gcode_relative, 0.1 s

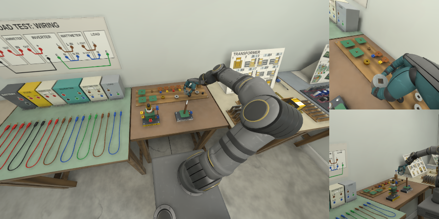R 487 -76 147, -12 38 -92, 95 30 0, 16, tips 13 20 104, 13 59 105, 5 38 53. Base. Head -10 52. Camera 13 145 613, 61 -11 -79, -17 -99 0

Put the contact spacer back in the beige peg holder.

G91 G1 X8.7 Y-2.1 Z-7.1 A0.1 B0.1 C-4.1 S0.6
